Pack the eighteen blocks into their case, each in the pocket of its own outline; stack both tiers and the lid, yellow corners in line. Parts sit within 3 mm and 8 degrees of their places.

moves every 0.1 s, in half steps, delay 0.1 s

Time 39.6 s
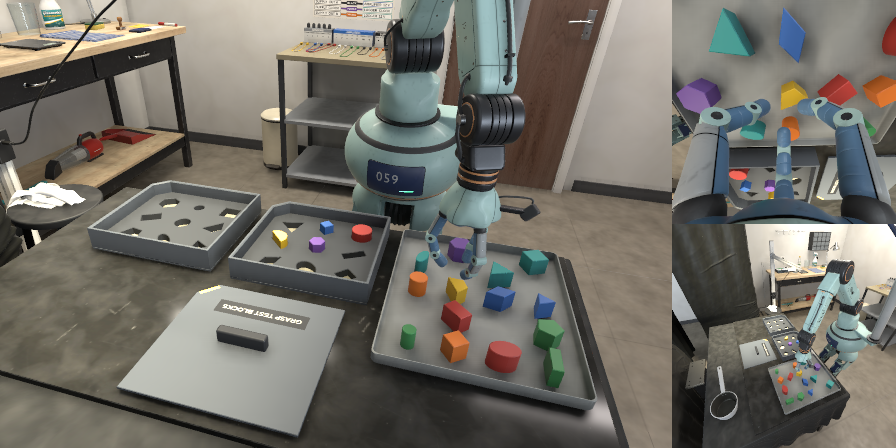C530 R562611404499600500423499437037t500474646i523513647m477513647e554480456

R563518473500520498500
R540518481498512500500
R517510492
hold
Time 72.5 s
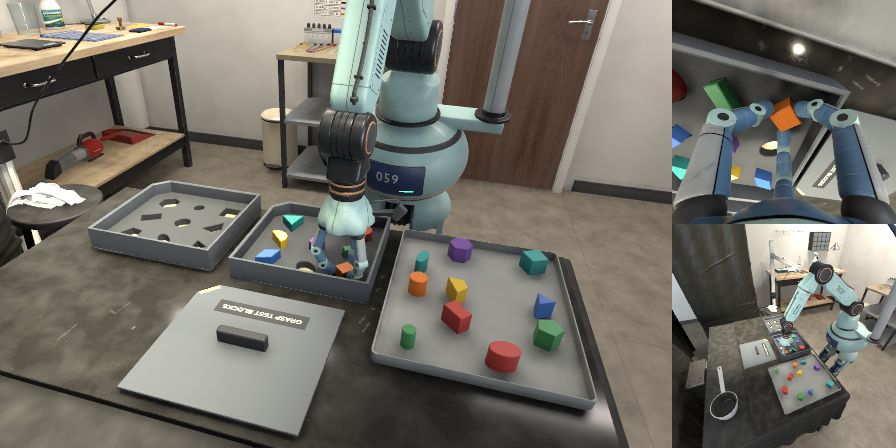C530 R509621414502600501449502414029t500478647i519511646m479512646e524484457

R500496500t500497500i503502500m497502500
R500486500t500495500i504503500m496503500
R500474500t500494499i505503500m495503500
R505462497500502500500m498502500
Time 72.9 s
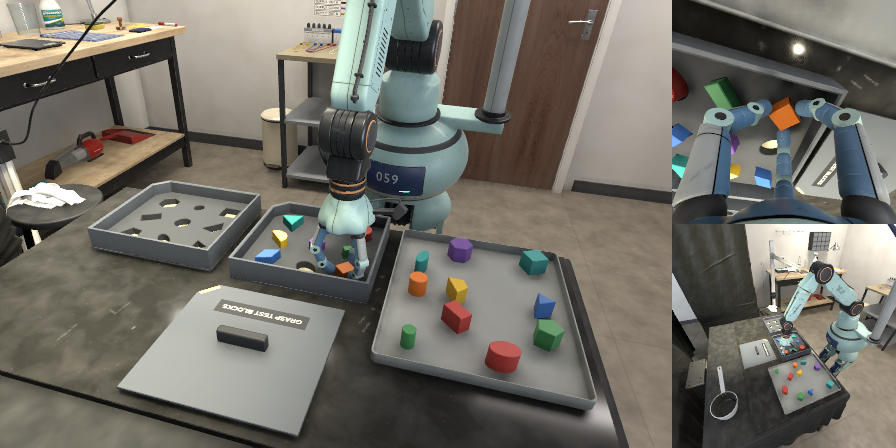C530 R509619414502600501449502414035t500475647i521512646m477513646e524483457

R513456489500504500500t500498500
R534470474500512500500
R555488454500518500500i501500500
R571498440500524500500
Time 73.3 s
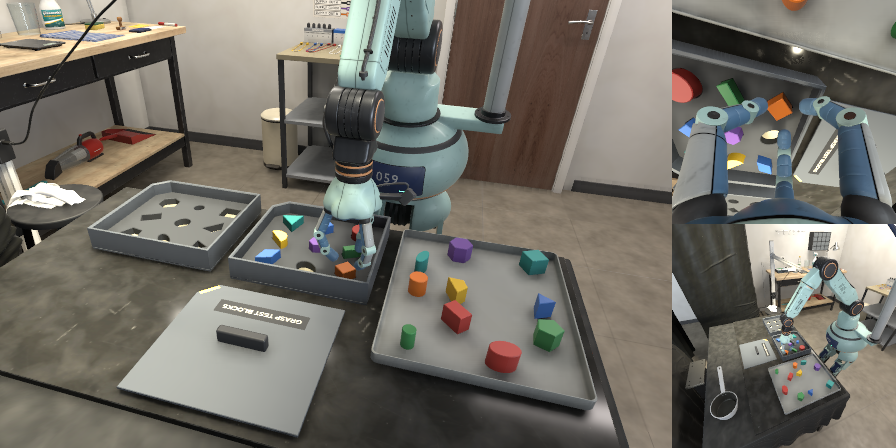C530 R512611411502600501445502417043t500470647i524515646m474515646e527479460

R579500434500528500500
R584500429500530500500
R586500429500530500500
R586500429500530500500
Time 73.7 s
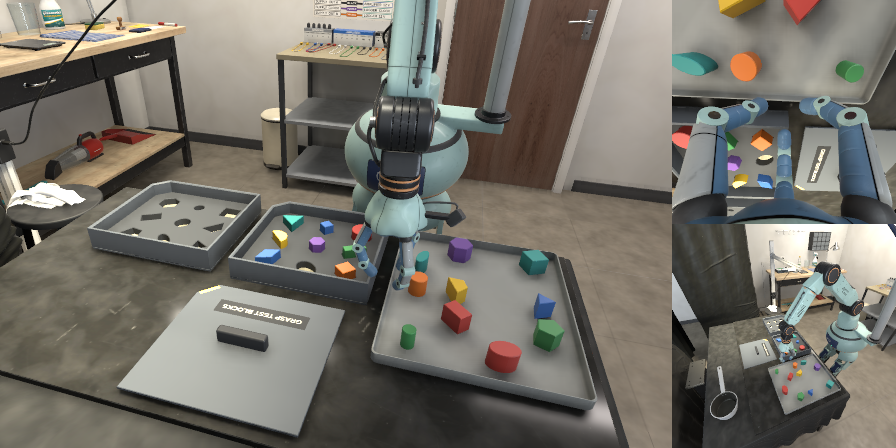C530 R529611397502600501429502429043t500470647i525514646m474515646e536483454

R584500431498530501500
R584500429498530501500
R584502429498530500500
R581508434498528500500
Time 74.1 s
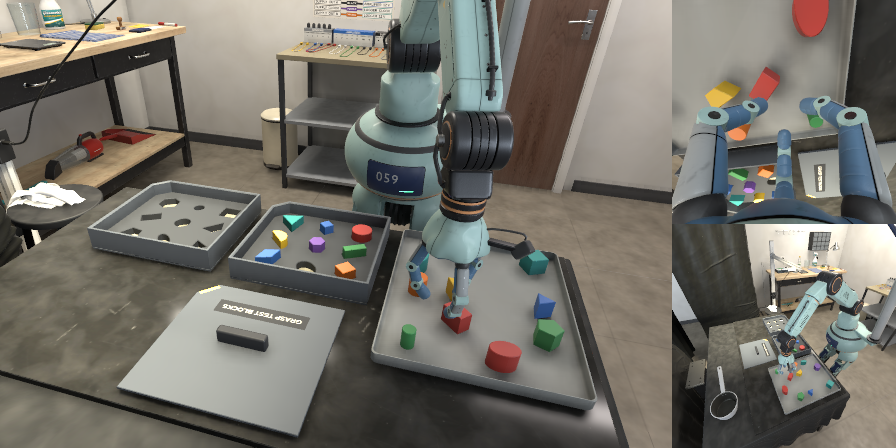C530 R548611381500600501415501448043t500470647i525514646m474515646e546492447

R574514438498526500500
R555518454498520500500
R534518474498510500500
R516510487498504500500
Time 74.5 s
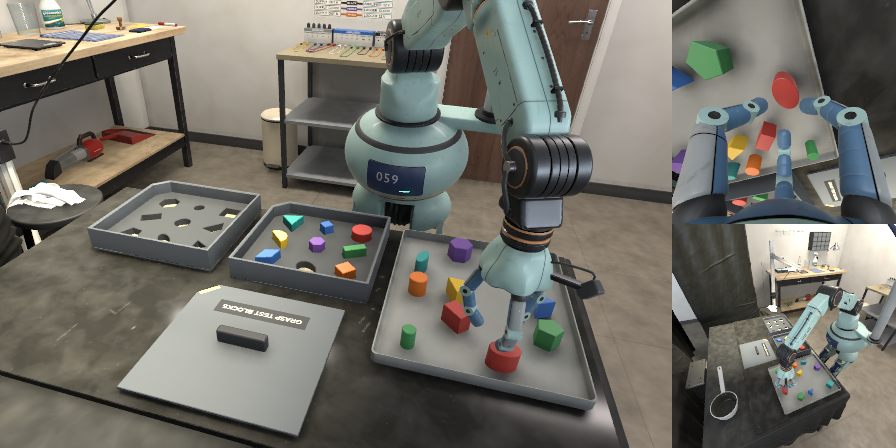C530 R563614368500600501406500465043t500470647i525514646m474515646e554504441

hold
hold
hold
R498516500
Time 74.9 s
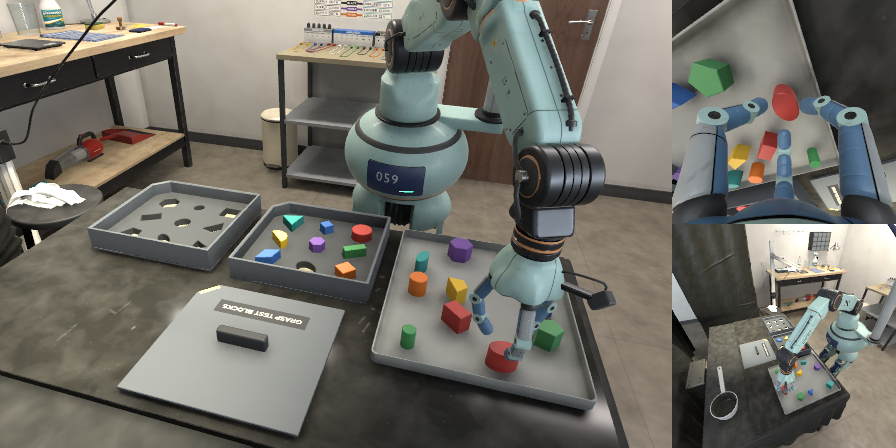C530 R565615367500600500406500467043t500470647i525514646m474515646e555506440

R499530498
R500530498
R500520500
hold
